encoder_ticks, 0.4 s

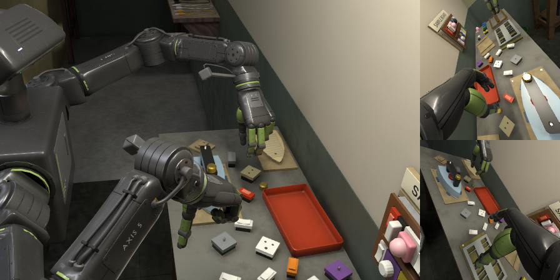R joints 128 78 -93 120 108 -78 12, 377 -274 212, 0 1 -100, 82 57 0, 96, tips 15 -12 123, 23 106 124, 6 106 125, -10 40 66, -21 39 60. L joints 104 28 -90 76 120 -68 -32, 531 43 156, -1 0 -100, -20 98 0, 35, tips 15 -22 125, 24 -72 126, 6 -72 125, -10 -40 66, -22 -39 59. Torso joints 269. Base. Camera 271 -856 782, 15 82 -55, 99 -16 3
3501,2938,988,3413,3275,1156,2179,96,15,-12,123,23,106,124,6,106,125,-10,40,66,-21,39,60,3236,2370,1025,2912,3413,1275,1687,35,15,-22,125,24,-72,126,6,-72,125,-10,-40,66,-22,-39,59,269,0,0,2048

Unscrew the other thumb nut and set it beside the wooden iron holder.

3501,2938,989,3414,3275,1156,2180,96,15,-12,123,23,106,124,5,106,125,-10,40,67,-21,39,60,3183,2229,1107,2696,3524,947,1181,36,14,-21,125,24,-72,126,6,-72,125,-10,-40,66,-22,-39,59,269,0,0,2048
